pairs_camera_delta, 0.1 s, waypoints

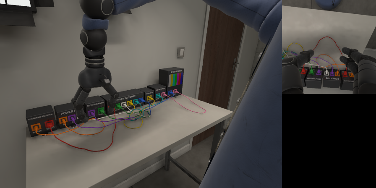R -166 66 572, -9 89 44, -80 20 -57, 84, tips 0 -59 177, 15 50 179, -15 46 178. Base. Camera 423, 0 -95 -33

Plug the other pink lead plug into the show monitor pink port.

position x=-32 y=-2 z=+29 rotation rx=+1.1 ry=-1.5 rz=+0.3 grip=-34 thumb thumb_x=+0 thumb_y=+17 thumb_z=+0 index index_x=+0 index_y=-20 index_z=+0 middle middle_x=+0 middle_y=-19 middle_z=+0 | base forward=+0 left=+0 turn_left=+0.0
